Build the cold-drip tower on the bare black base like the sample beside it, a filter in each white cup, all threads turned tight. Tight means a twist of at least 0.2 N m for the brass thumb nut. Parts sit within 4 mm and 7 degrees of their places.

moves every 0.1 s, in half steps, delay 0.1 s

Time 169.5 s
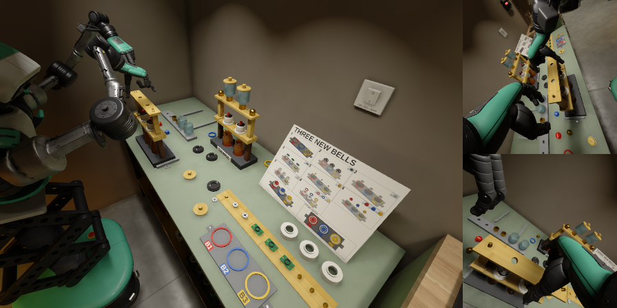C539 R409591467505600503580494560069t515488623i515602625m506543574r490540566l479539559e423575379 L379580501501600500413501550043t515482625i524424625m507424626r490460566l478461559e301590505

R554472448500508500500t500515500i500489500e521482444
R568472434500514500500t500513496e521476429
R578478425498520499500t500512490i500492491e521486429
R579488423498524499500t501512484i501489483e518490424
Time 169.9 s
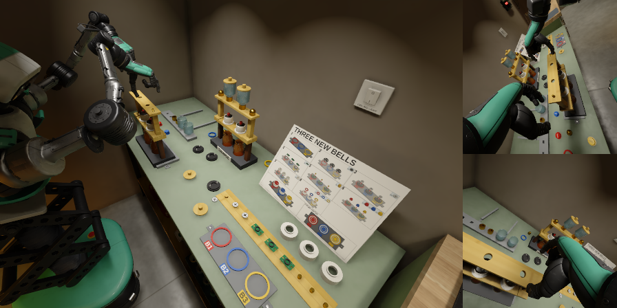C539 R422586455505600503584494554046t515505622i515590625m506543574r490540566l479539559e427572368 L379580501501600500413501550043t515482625i524424625m507424626r490460566l478461559e301590505

R579504423497526501500t501509486i501489483e515492422
R579512423499528502500t501511491i501490490e512500428
R578522425500530500500t500504497i500497497e513516437
R578524425498532499500t500504499i500496500e511520442
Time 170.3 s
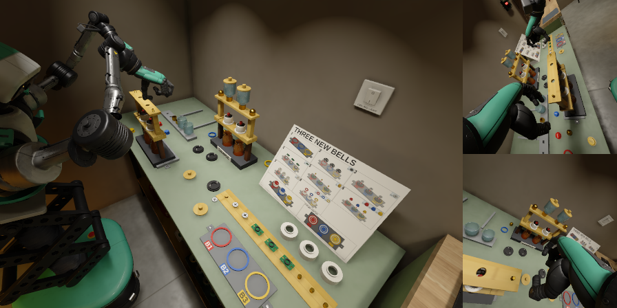C539 R439587439505600502593495536026t516519607i516575608m506543574r490540566l479539559e430571352 L379580501501600500413501550043t515482625i524424625m507424626r490460566l478461559e301590505

R576528424497534501500t500500499i500499500e508520445
R577528427499536502500t500503499i501495498m500500498r500500499l500500499e505522446
R575532428500536500500t500502500i500498500m501500500r500500501l500500501e504520456
R573532431498538499500i500497499m500500499r500500499l500499500e502520460
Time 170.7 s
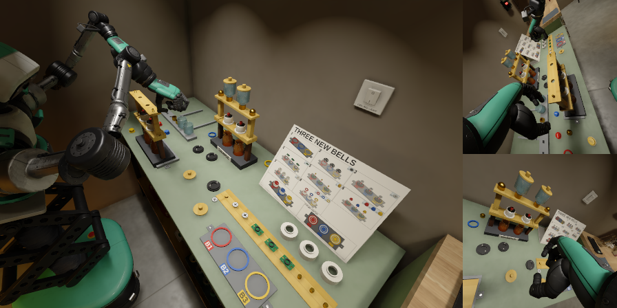C539 R455593422504600501599496512021t516521606i517572607m506543573r490540565l479539559e432575340 L379580501501600500413501550043t515482625i524424625m507424626r490460566l478461559e300590505

R570532435498538499500t500499501i500501501m500500501r500500501l500500501e500516466
R568538434499538502500t501500500e501520470
R567542436500538500500e500520472
R566550439500538500500e500522477
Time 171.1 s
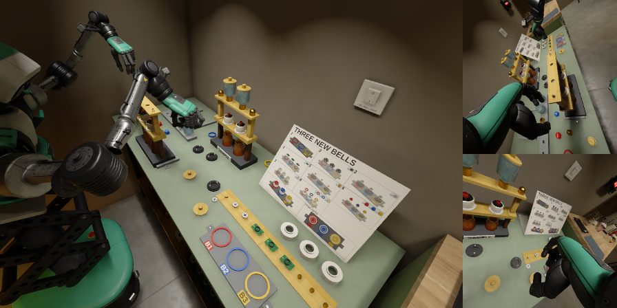C539 R470601408503600500599497484021t517522606i517572608m506543574r490540566l479539560e432579333 L379580501501600500413501550043t515482625i524424625m507424626r490460566l478461559e301590505

R563558441500538500500e501524481
R560566444499538502500e501524485
R553576450500536500500
R549588456500534500500
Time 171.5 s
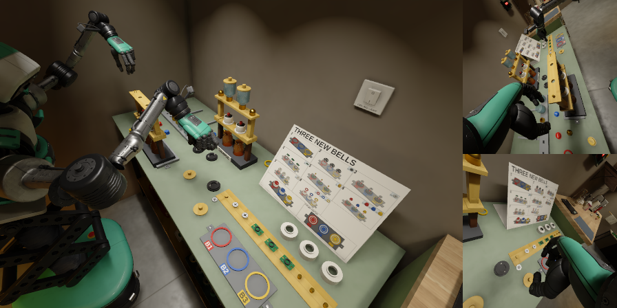C539 R483614395502600499590498457021t517522606i517572608m506543574r490540566l479539560e433584328 L379580501501600500413501550043t515482625i524424625m507424626r490460566l478461559e301590505

R539596466500532500500
R529602475500530500500
R520606482502528501500e503530508
R514608486502526501500e504530512
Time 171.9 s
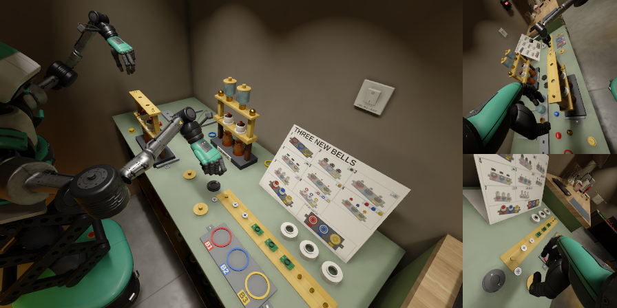C539 R491635388501600499578498438021t517522606i517572608m506543574r490540566l479539560e433592328 L379580501501600500413501550043t515482625i524424625m507424626r490460566l478461559e301590505

R508604490500522500500e504532517
R504596495500518500500e504532519
R501574496500514500500
R500550500500510500500
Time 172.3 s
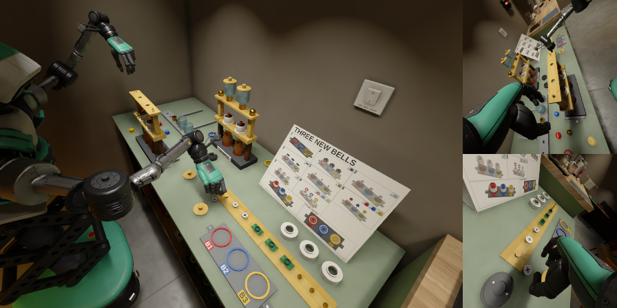C539 R493657387500600499567499426021t517522606i517572608m506543574r490540566l479539560e434598331 L379580501501600500413501550043t515482625i524424625m507424626r490460566l478461559e301590505

R498524499501506498500
hold
hold
R500498500
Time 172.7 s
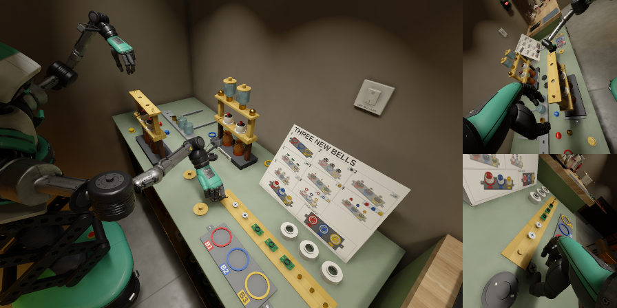C539 R493662386501600499565499424021t517522606i517572608m506543574r490540566l479539560e434601333 L379580501501600500413501550043t515482625i524424625m507424626r490460566l478461559e301590505

R500502500
R500514500501500503500
R500528500
R498534499
R498532499
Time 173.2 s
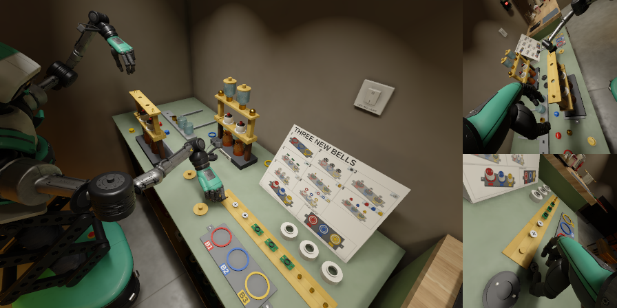C539 R493665386500600500565500424021t517522606i517572608m506543574r490540566l479539560e434602333 L379580501501600500413501550043t515482625i524424625m507424626r490460566l478461559e301590505

R498518499
hold
hold
hold
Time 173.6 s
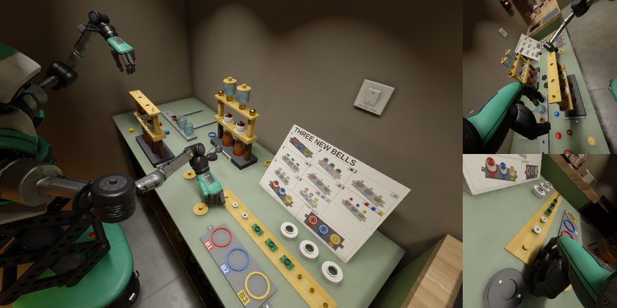C539 R493669386500600500565500424021t517522606i517572608m506543574r490540566l479539560e434604334 L379580501501600500413501550043t515482625i524424625m507424626r490460566l478461559e301590505

R500500500
hold
R500502500
hold
R500502500
hold
